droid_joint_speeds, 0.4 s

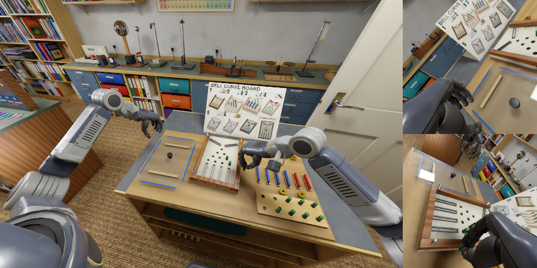R joints 45 67 -70 102 75 -73 -7, 485 -84 112, 3 5 -100, 56 83 5, 3, tips 15 37 124, 24 54 125, 6 55 125, -10 41 57, -21 41 53. L joints 62 72 -58 85 74 -82 -12, 551 333 151, 0 0 -100, -91 42 0, 39, tips 15 -20 124, 21 -74 125, 4 -74 125, -12 -74 122, -28 -76 109. Torso joints 554. Base. Camera 117 18 564, 74 16 -65, 21 -98 0

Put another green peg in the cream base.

[-0.63, 0.10, -0.03, -0.49, -0.19, 0.21, 0.17, 1.00, -0.002, -0.001, 0.002, 0.000, 0.000, 0.000, 0.000, 0.000, 0.000, -0.001, 0.007, -0.005, -0.001, 0.001, -0.002, 0.00, 0.00, 0.00, 0.00, 0.00, 0.00, 0.00, 0.59, 0.000, 0.000, 0.000, 0.000, 0.000, 0.000, 0.000, 0.000, 0.000, 0.000, 0.000, 0.000, 0.000, 0.000, 0.000, 0.000, 0.000, 0.000, 0.000]
